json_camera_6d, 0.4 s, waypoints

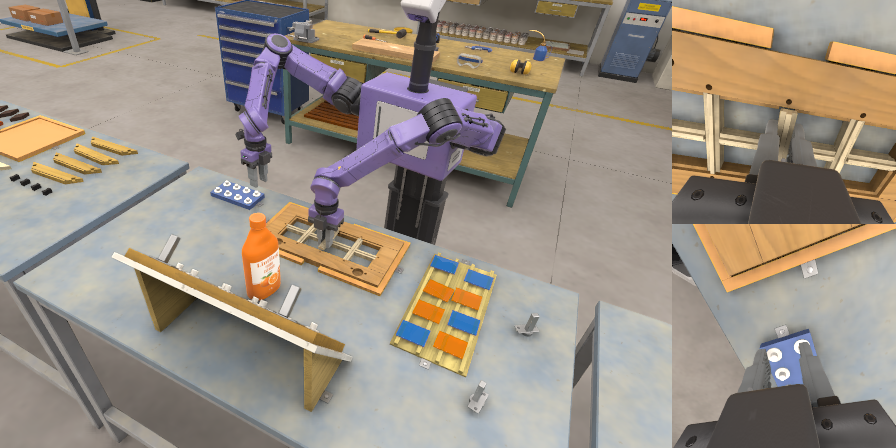R -259 -147 1414, -4 79 61, -58 48 -66, 35. L -32 53 1289, -4 79 61, -89 -30 34, 15. Base. Camera 865, 4 -79 -61
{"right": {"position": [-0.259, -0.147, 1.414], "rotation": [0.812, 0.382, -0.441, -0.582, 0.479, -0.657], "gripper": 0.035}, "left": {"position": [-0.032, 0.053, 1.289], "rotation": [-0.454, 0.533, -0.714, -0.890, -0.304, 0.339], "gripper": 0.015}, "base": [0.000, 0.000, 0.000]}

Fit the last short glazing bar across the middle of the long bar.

{"right": {"position": [-0.259, -0.147, 1.414], "rotation": [0.812, 0.382, -0.442, -0.582, 0.479, -0.657], "gripper": 0.035}, "left": {"position": [-0.032, 0.055, 1.291], "rotation": [-0.452, 0.531, -0.716, -0.891, -0.303, 0.338], "gripper": 0.000}, "base": [0.000, 0.000, 0.000]}
